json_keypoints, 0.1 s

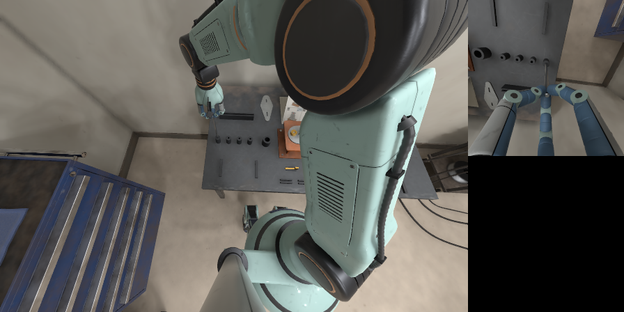R 402 315 995, 0 0 -100, 36 93 0, 2, tips 0 -8 146, 9 5 146, -8 4 146. Base. Camera 29 213 1500, 37 2 -93, 5 -100 0
{"arm": {"points": [402.3, 314.5, 1114.8, 397.8, 304.2, 994.8, 405.8, 324.9, 994.8], "thumb": [0.0, -7.7, 146.0], "index": [9.2, 5.3, 146.2], "middle": [-7.8, 4.2, 145.9]}, "base": [0.0, 0.0, 0.000]}

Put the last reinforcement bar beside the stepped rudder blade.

{"arm": {"points": [400.3, 314.4, 1138.8, 394.1, 300.2, 1018.8, 405.5, 328.7, 1018.8], "thumb": [0.0, 9.3, 135.3], "index": [-13.7, -7.7, 129.2], "middle": [13.9, -7.7, 130.1]}, "base": [0.0, 0.1, 0.000]}
